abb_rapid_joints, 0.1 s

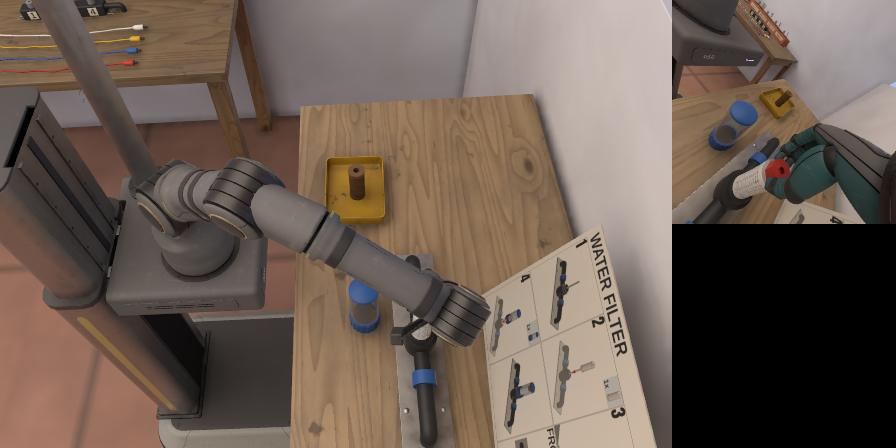R joints 43 44 16 69 18 89 -128, 462 -169 174, 0 -1 -100, -9 100 -1, 21, tips 13 23 104, 19 56 105, 3 57 105. Torso joints 562. Base. Camera 364 -583 1053, -4 55 -83, 100 -2 -6
MoveAbsJ [42.5,44.2,16.1,69.3,18.4,89.4,-127.6], vmax, fine, tool0;
g_MoveTo 20.7;
Set_thumb [12.6,22.9,104.0];
Set_index [18.6,55.6,104.6];
Set_middle [3.1,56.8,105.0];
Set_torso [562.2];
Set_base [0.0,0.0,0.0];

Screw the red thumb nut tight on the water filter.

MoveAbsJ [47.0,31.5,13.8,89.6,32.6,66.9,-109.6], vmax, fine, tool0;
g_MoveTo 5.5;
Set_thumb [14.8,43.8,97.3];
Set_index [17.5,44.8,101.1];
Set_middle [3.2,49.7,102.0];
Set_base [0.0,0.1,0.0];
